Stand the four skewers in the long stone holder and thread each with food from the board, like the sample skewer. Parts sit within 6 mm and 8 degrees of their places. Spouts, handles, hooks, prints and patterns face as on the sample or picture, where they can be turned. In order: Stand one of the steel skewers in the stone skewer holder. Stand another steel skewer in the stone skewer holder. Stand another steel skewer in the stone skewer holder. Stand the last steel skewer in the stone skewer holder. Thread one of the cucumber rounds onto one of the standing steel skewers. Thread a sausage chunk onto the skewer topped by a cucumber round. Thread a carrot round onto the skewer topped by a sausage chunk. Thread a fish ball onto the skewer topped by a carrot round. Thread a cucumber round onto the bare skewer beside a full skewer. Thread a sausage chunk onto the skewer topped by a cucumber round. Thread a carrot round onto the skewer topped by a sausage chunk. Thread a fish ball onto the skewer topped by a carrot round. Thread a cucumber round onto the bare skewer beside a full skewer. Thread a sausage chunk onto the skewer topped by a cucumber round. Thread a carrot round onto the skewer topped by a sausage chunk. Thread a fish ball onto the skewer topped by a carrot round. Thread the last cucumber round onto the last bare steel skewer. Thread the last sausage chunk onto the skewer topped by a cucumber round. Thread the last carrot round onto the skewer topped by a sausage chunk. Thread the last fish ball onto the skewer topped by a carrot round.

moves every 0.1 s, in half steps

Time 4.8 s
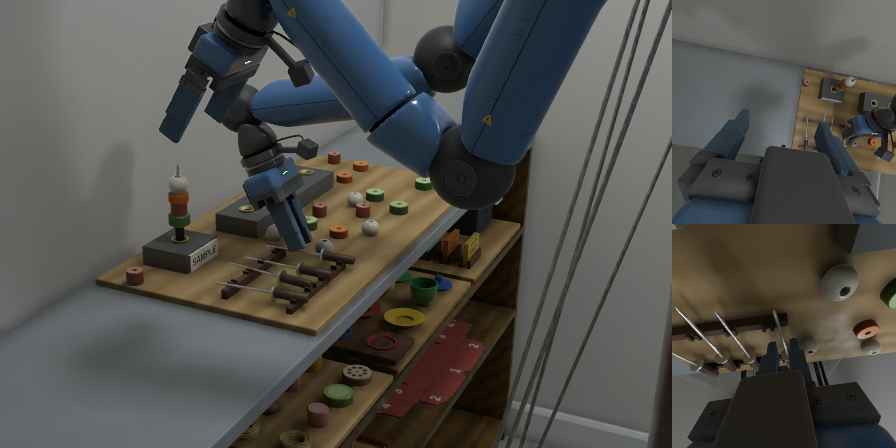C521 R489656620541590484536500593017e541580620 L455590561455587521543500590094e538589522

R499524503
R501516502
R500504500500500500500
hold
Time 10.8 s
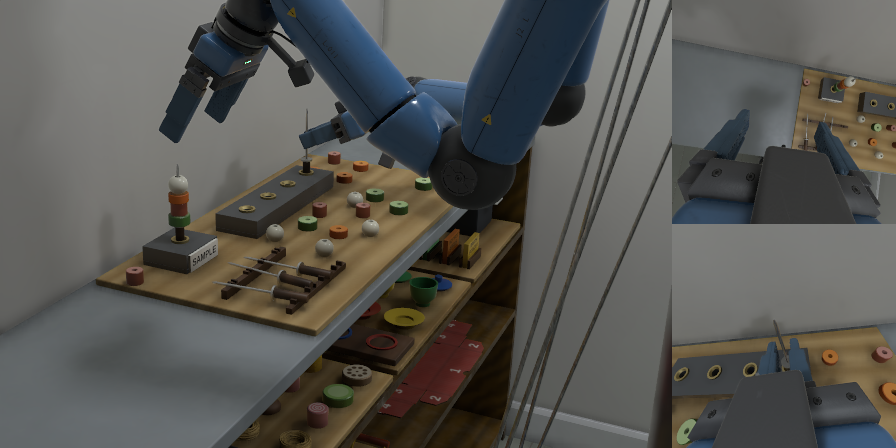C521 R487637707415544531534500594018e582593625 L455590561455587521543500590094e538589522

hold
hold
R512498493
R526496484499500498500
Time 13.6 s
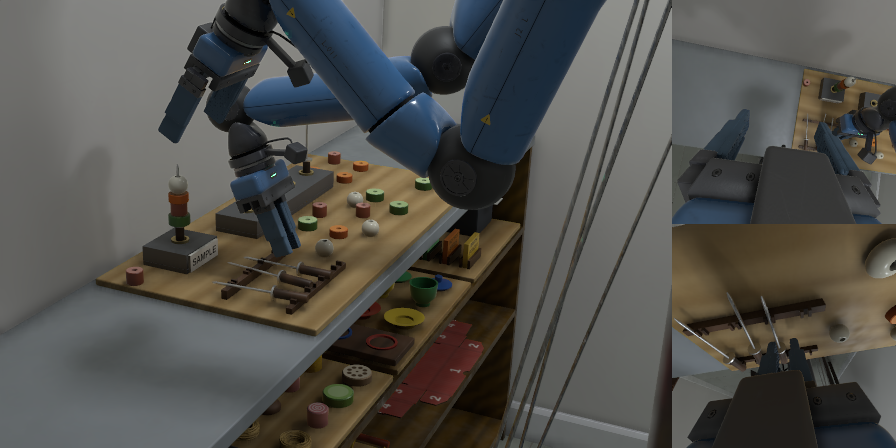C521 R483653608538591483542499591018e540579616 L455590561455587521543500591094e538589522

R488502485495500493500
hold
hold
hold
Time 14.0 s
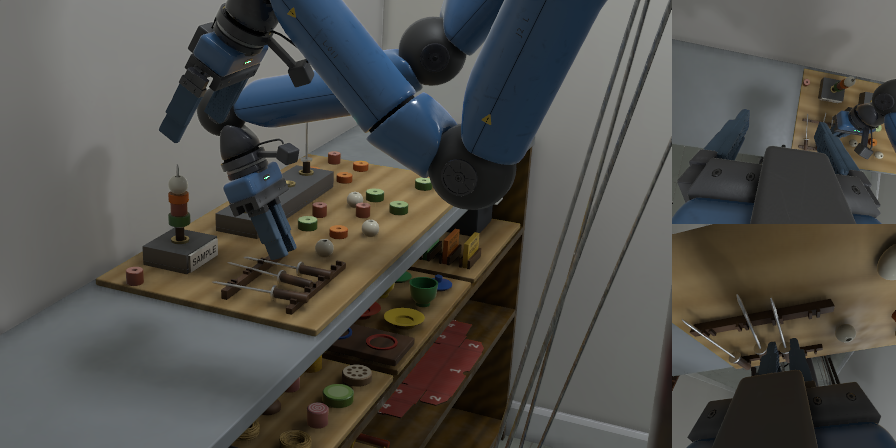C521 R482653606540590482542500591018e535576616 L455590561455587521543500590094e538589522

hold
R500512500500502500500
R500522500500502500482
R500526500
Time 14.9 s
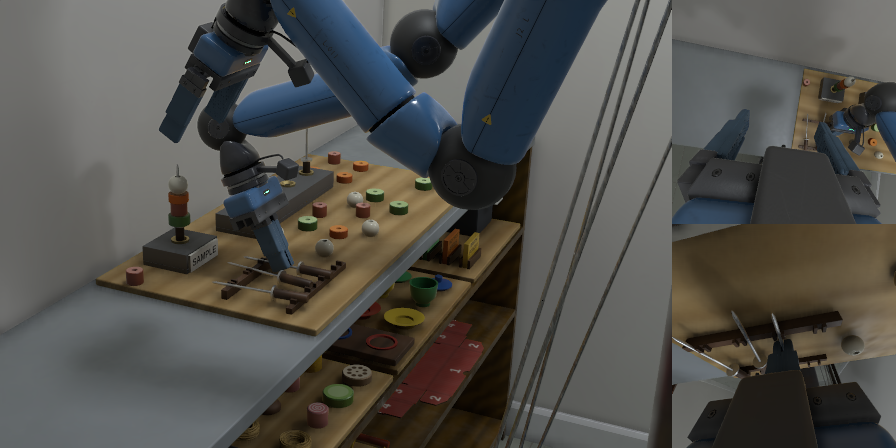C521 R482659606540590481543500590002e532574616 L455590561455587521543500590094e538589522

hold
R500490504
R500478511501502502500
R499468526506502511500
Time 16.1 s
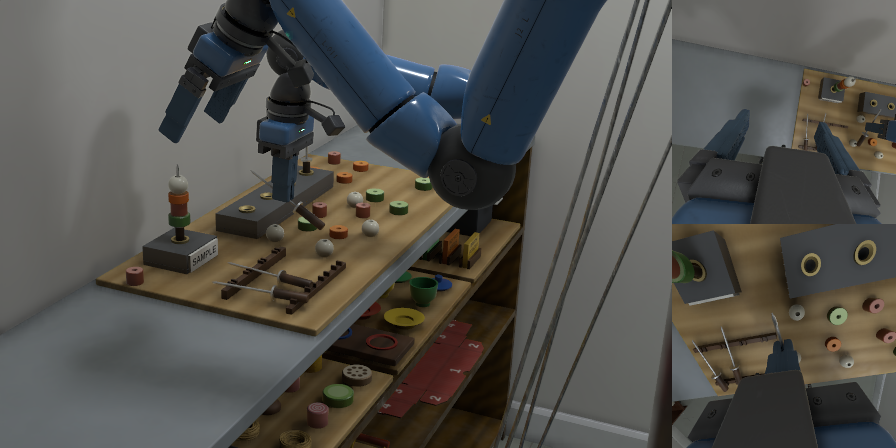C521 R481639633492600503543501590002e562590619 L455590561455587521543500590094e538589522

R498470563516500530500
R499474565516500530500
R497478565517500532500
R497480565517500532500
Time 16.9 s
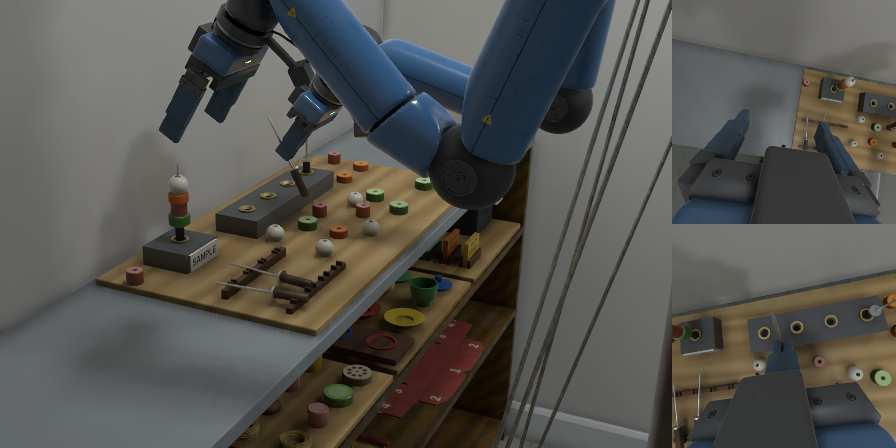C521 R480630663446580526543500590002e583594617 L455590561455587521543500590094e538589522

R498494569515500533500
R498498569515500533500
R500500568517500532500
R500502568517500532500
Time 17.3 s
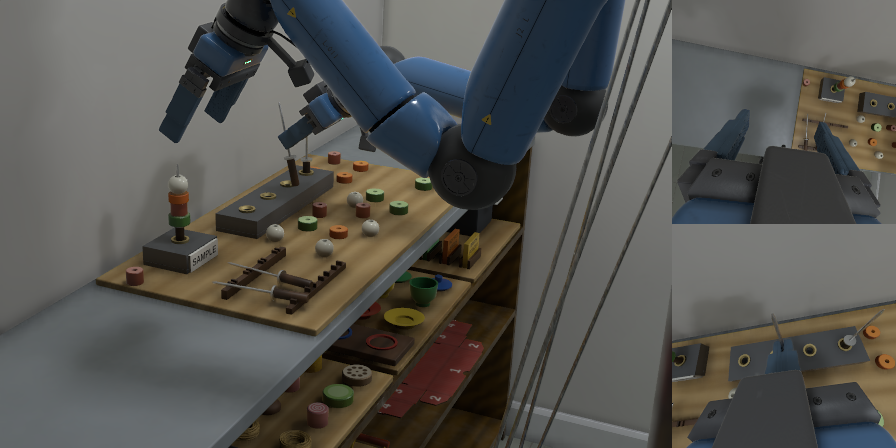C521 R479630679428561534542500591002e588594615 L455590561455587521543500590094e538589522

R500504568515500533500
R502504555512500525500
R502502538508502516500
R501500519504502509500
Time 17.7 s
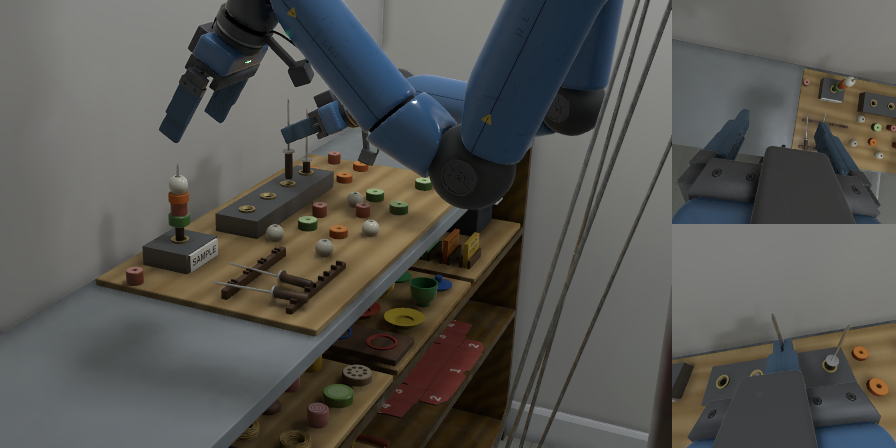C521 R480630690419545538543500590002e588594616 L455590561455587521543500590094e538589522

R500500506501500504500
hold
hold
R499506498
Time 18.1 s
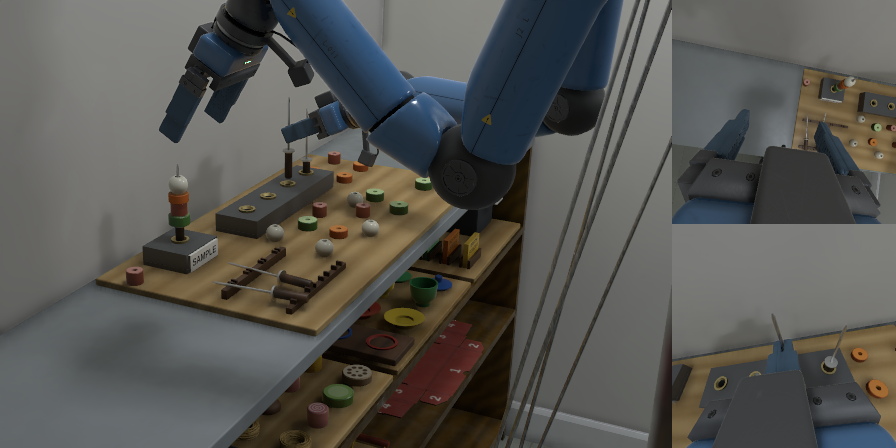C521 R480630690419544538543500590002e588594616 L455590561455587521543500590094e538589522

R499514498
R500518500
R500518500
R502520499
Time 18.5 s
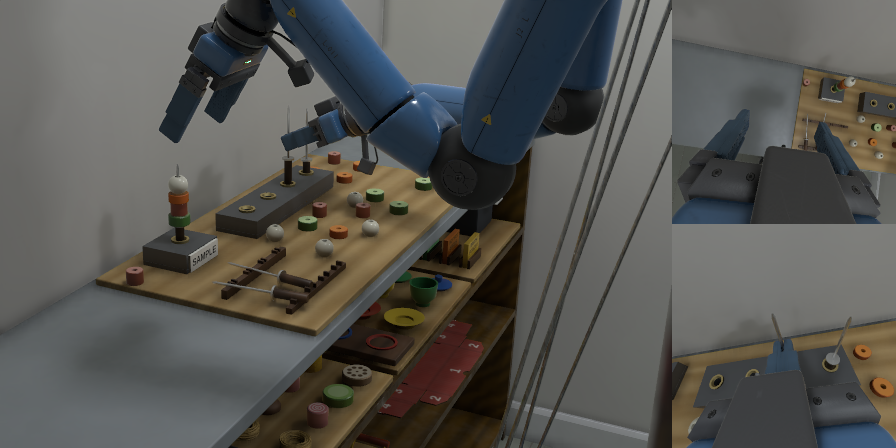C521 R479634690419544538543500590002e587594617 L455590561455587521543500590094e538589522

R502524499
R500526500
R500522500
R502512499
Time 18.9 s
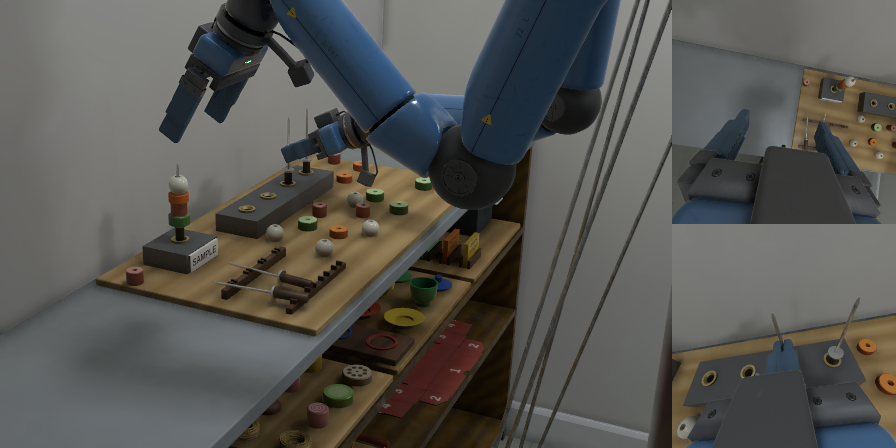C521 R479640690419544538543500590002e586594617 L455590561455587521543500590094e538589522

hold
hold
R500500500499500498516
hold
R500500500500500500500
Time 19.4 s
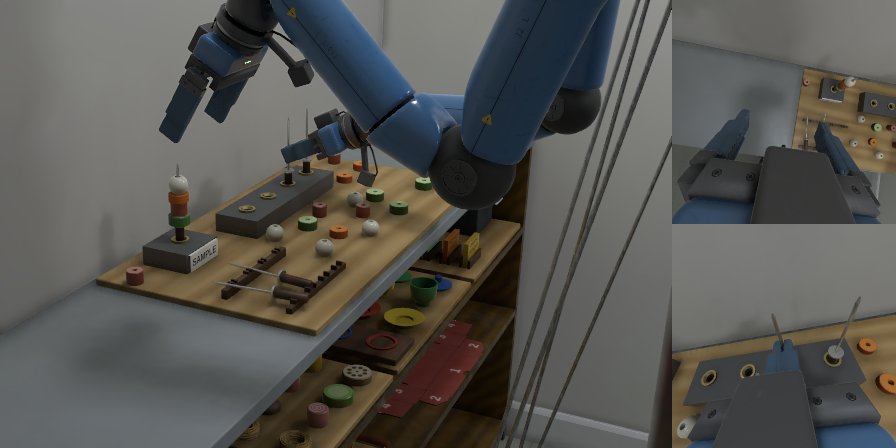C521 R479640690419544538543500590002e586594617 L455590561455587521543500590094e538589522

hold
hold
hold
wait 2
R513498495
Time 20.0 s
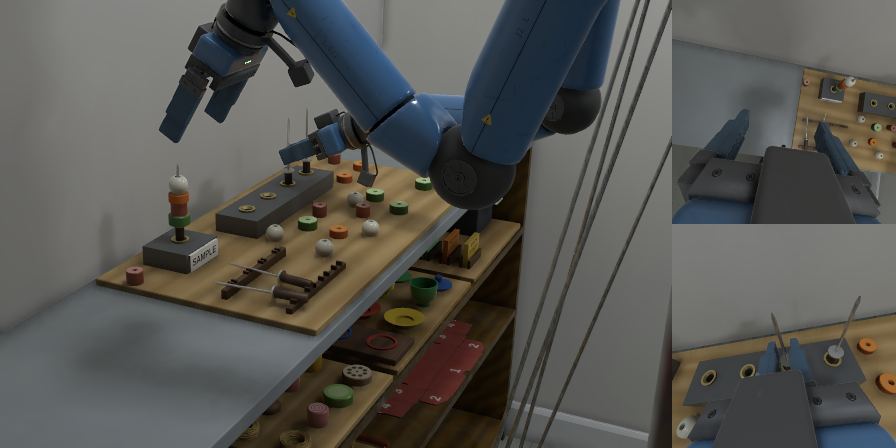C521 R479640690419544538543500590018e586594617 L455590561455587521543500590094e538589522

R525496486
R530496472499500498500
R529496459498500494500
R520504445492500484500
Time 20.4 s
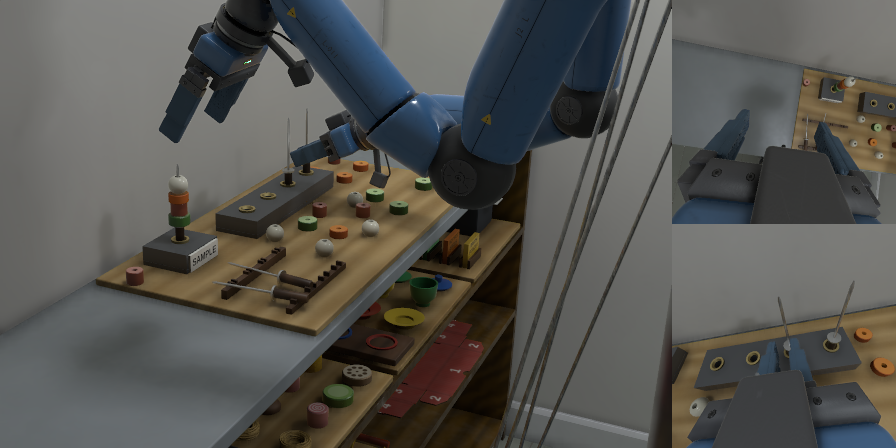C521 R485639684420546538543500590018e592594612 L455590561455587521543500590094e538589522

R508512437486500473500
R499514434483502468500
R493516432482504468500
R490516429482502468500
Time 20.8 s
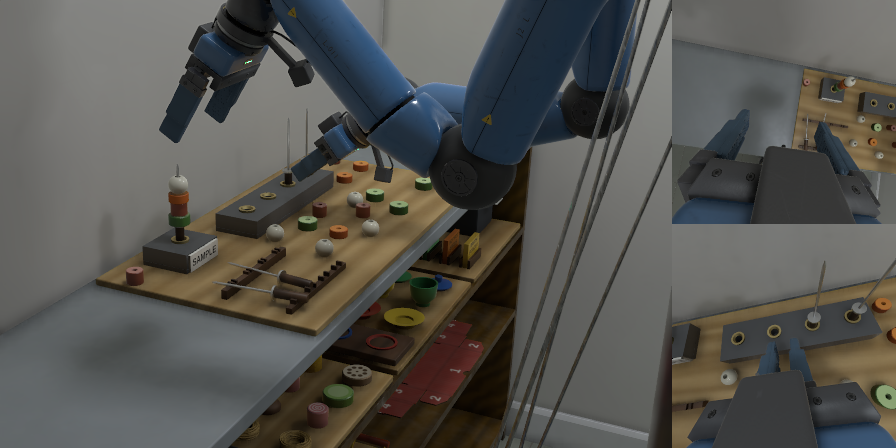C521 R486642669433567532544501590018e595594612 L455590561455587521543500591094e538589522

R490516429483502468500
R491514426483502468500
R490512424482502468500
R491514426481502467500
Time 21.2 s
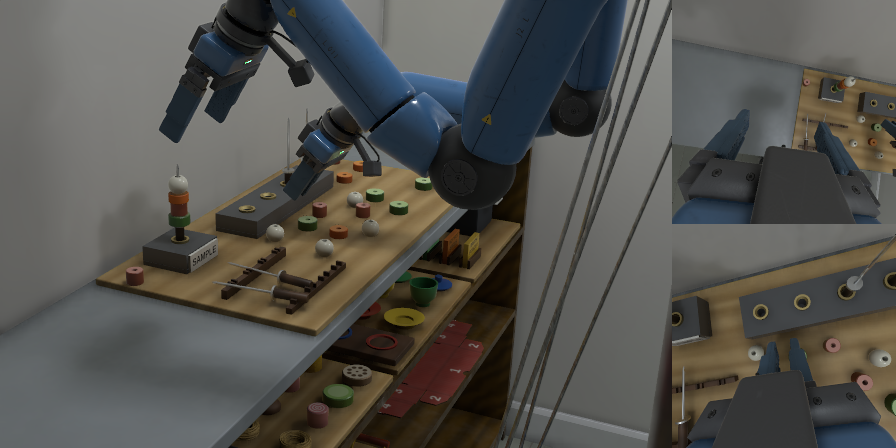C521 R484645653453585524546501589018e588594615 L455590561455587521543500591094e538589522

R491514426481500467500
R490514424481500467500
R492514424481502467500
R492512424482502468500
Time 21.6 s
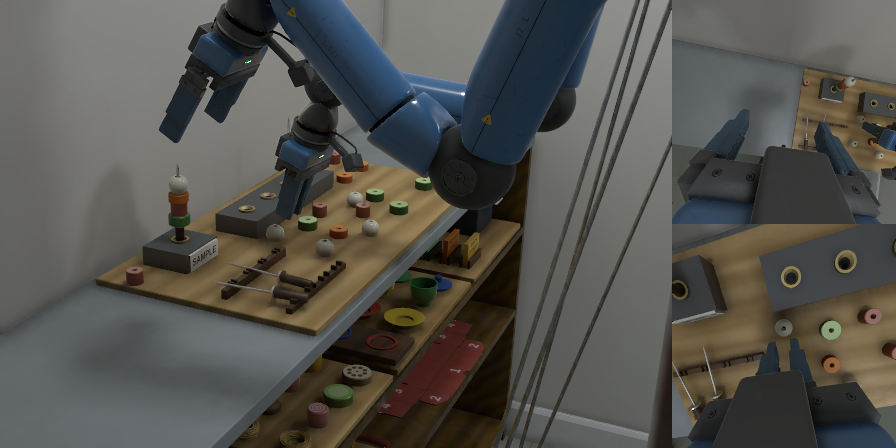C521 R482648636476597512548501588018e575593617 L455590561455587521543500591094e538589522

R492510424482502468500
R492508424481502467500
R492508424481500467500
R490510424482500468500
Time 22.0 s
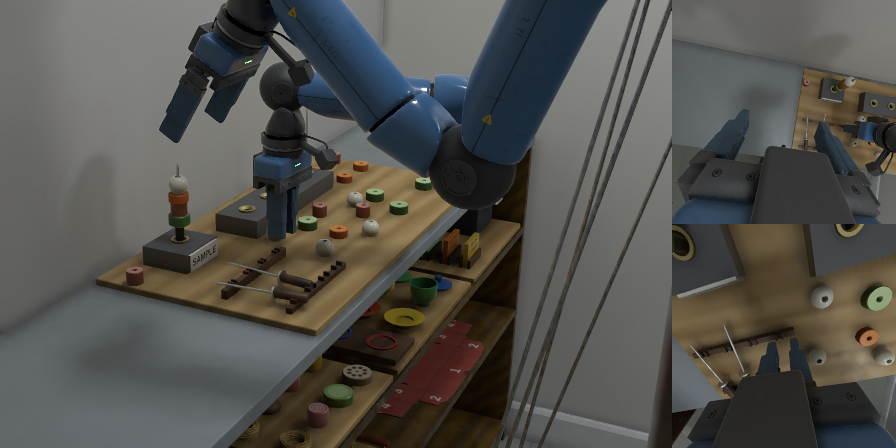C521 R481650621498600500549501587018e559589616 L455590561455587521543500591094e538589522

R491508426482502468500
R493506426482502468500
R494504429482502470500
R494502445487502477500
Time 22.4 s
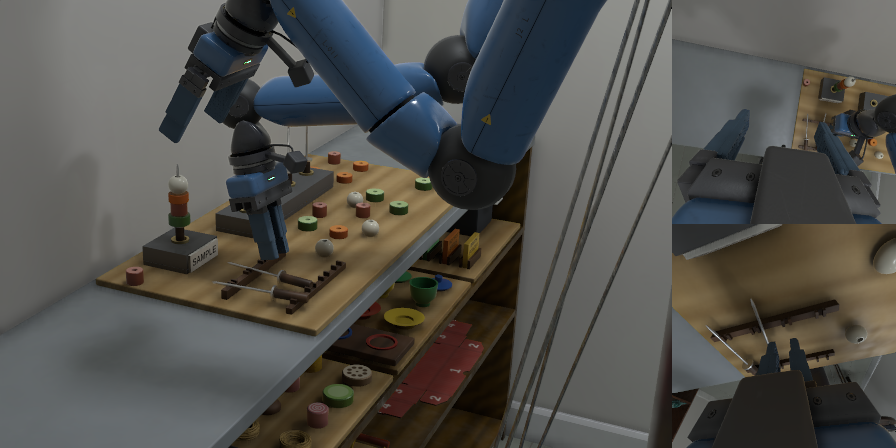C521 R479653603525596485551500586018e542581613 L455590561455587521543500591094e538589522

R497500463492502484500
R500500483
R500500496497500499500
hold
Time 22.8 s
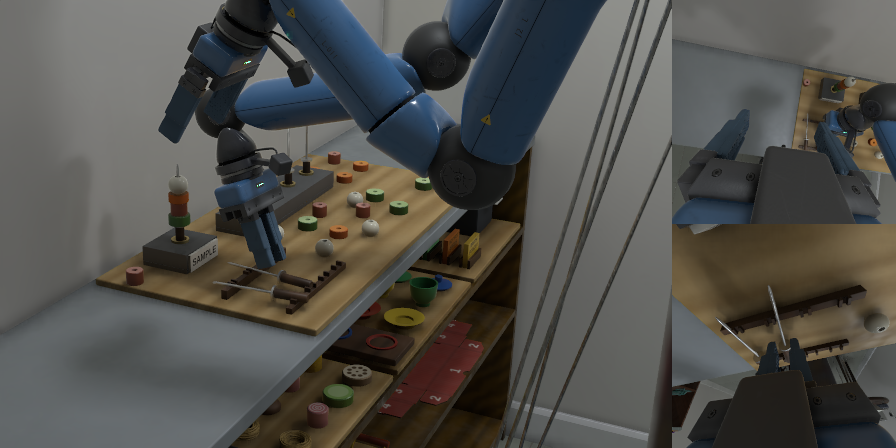C521 R478653597532593481551500586018e536577612 L455590561455587521543500590094e538589522

hold
R498512501
R498524501500500500482
R501526502
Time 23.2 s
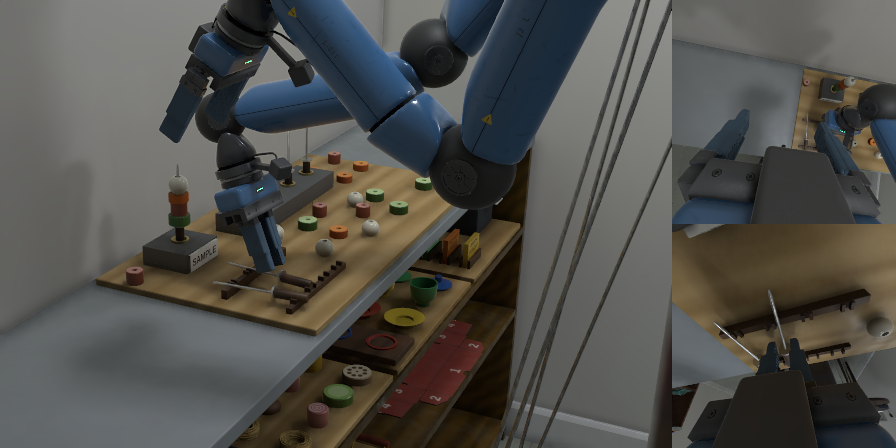C521 R478655598532593481551500586018e535576612 L455590561455587521543500590094e538589522

R501524502
R500514500501502502500
R500504500
R502500499500500500500
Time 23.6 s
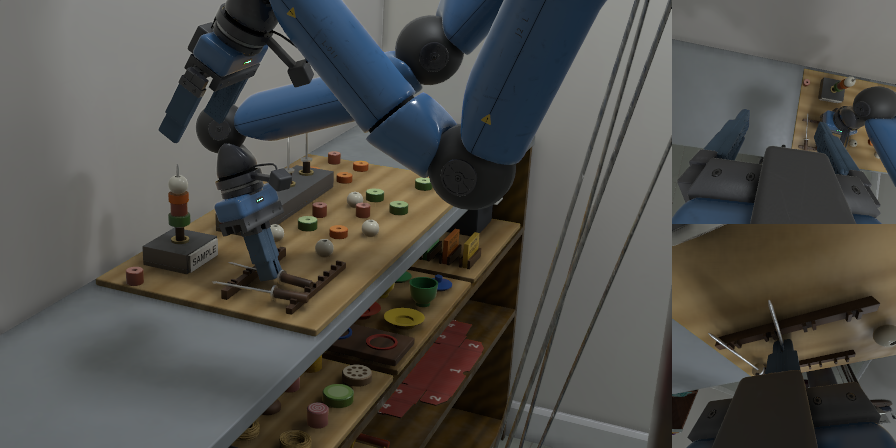C521 R478659598532593481552500585002e534575612 L455590561455587521543500590094e538589522

hold
hold
hold
R500490504
R499478509501500502500
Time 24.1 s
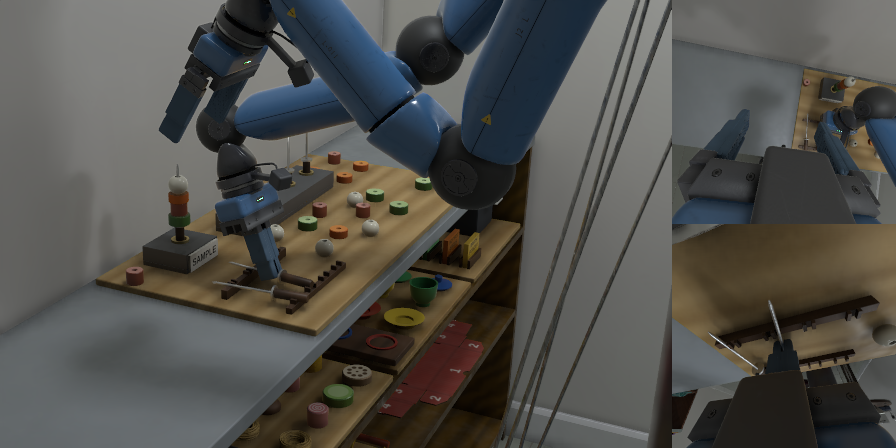C521 R478658598532593481552500585002e534575612 L455590561455587521543500590094e538589522

R498470522508500510500
R497464537514502520500
R496462546519504527500
R496462551521504528500
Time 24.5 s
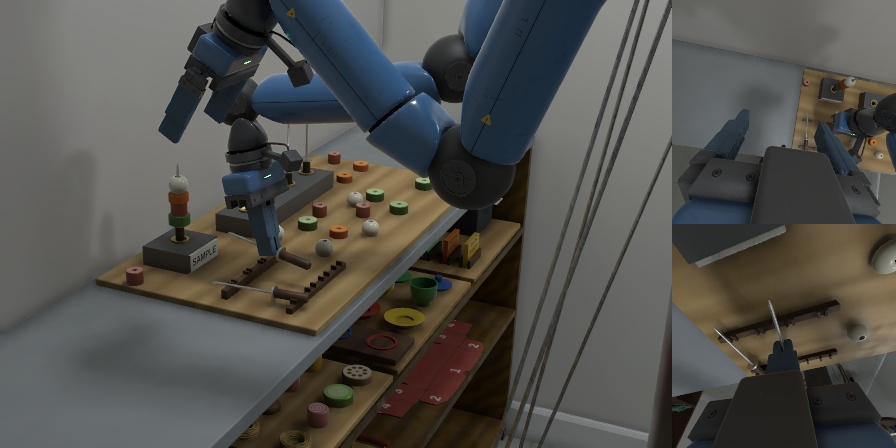C521 R477650605518598489553499585002e546583614 L455590561455587521543500590094e538589522

R495462553521502528500
R493464556521502528500
R492468559521502528500
R492470559521504528500
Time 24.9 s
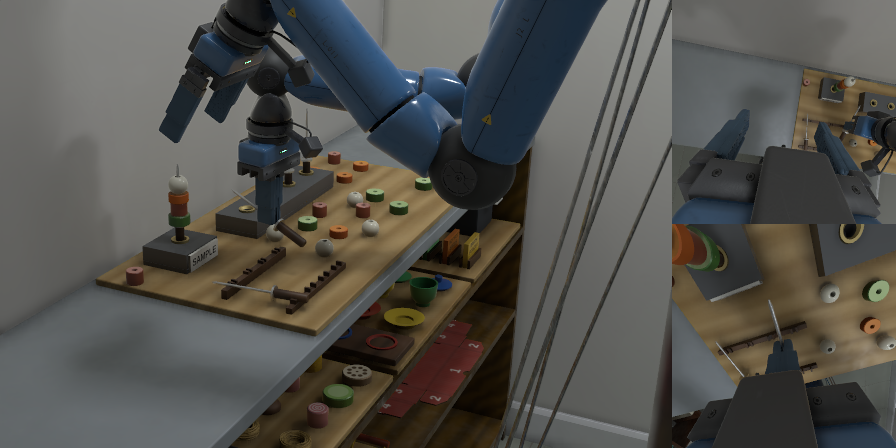C521 R476642618496600505555498583002e558588615 L455590561455587521543500590094e538589522

R494472558521504528500
R494474558522502530500
R494476558522502530500
R493480560521504528500
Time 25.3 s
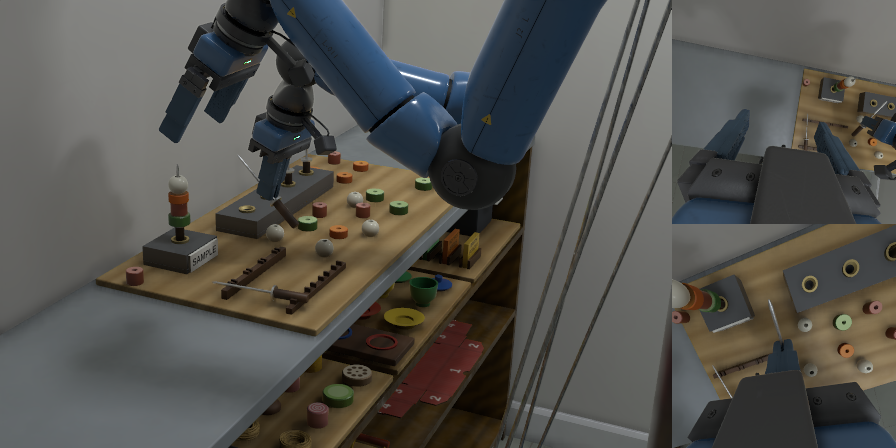C521 R474637631474594522558497582002e569592615 L455590561455587521543500590094e538589522

R493482560521504528500
R495484560522502530500
R496488562522502530500
R496490562522502530500
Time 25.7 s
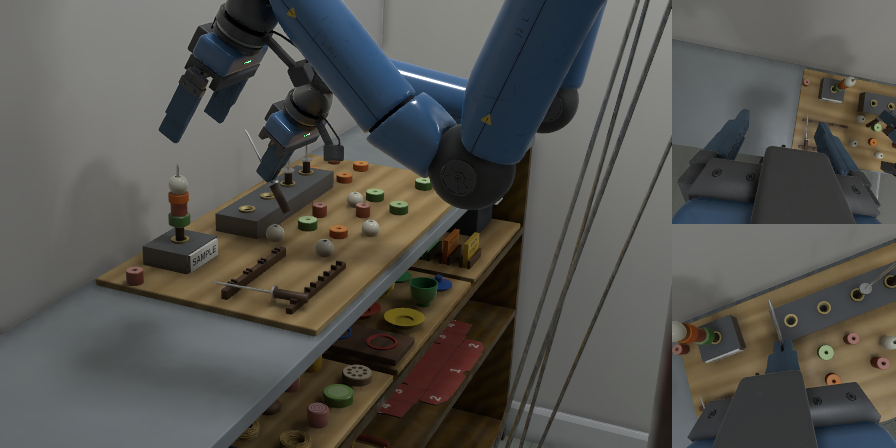C521 R473633645455581537560497580002e578593615 L455590561455587521543500590094e538589522

R496492562522504530500
R496494562521504528500
R496498563520504529500
R499502565522502530500
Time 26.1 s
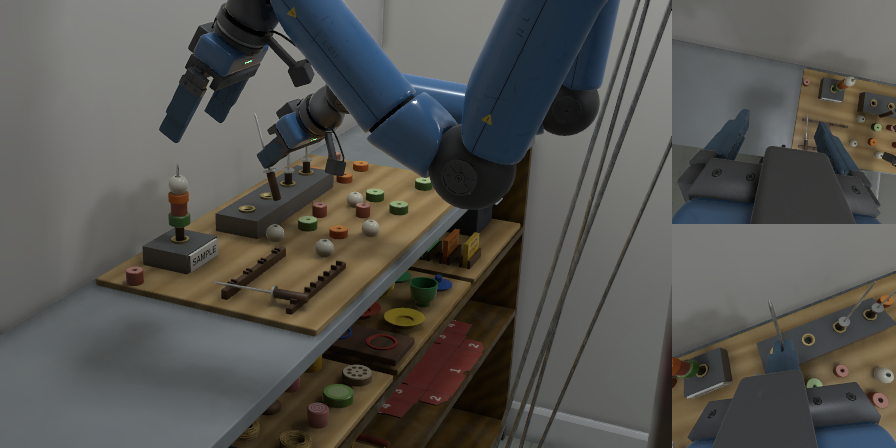C521 R472632659440562550563498578002e586594615 L455590561455587521543500590094e538589522

R499502565522502530500
R499504560520504529500
R498504546515502522500
R498504529509502514500
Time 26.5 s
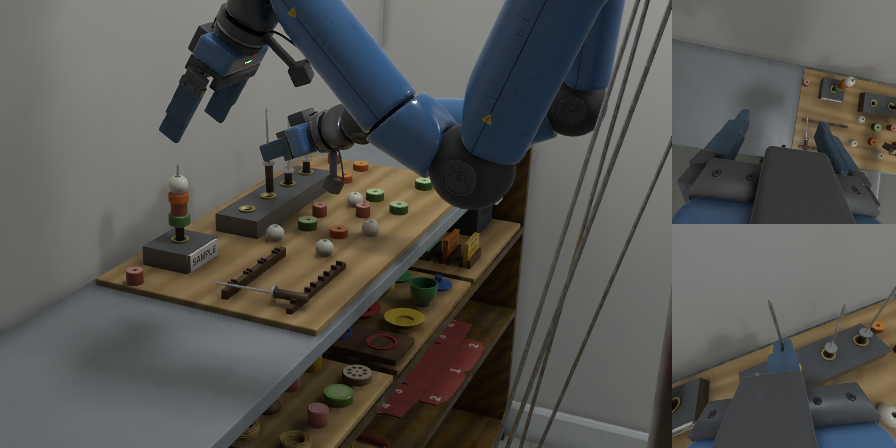C521 R471633672430541559564500577002e588594615 L455590561455587521543500590094e538589522

R499502515505502507500
hold
hold
hold
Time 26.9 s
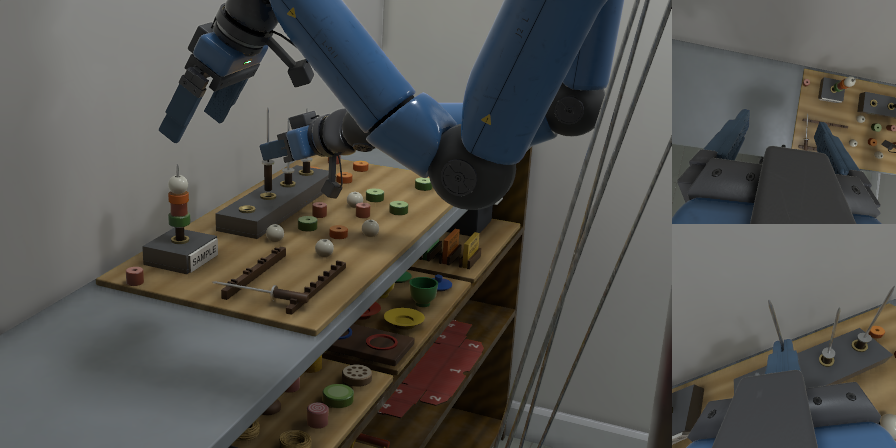C521 R471633674429538560565500576002e587594615 L455590561455587521543500590094e538589522

R502506499
R502514499
R499516498
R499518498
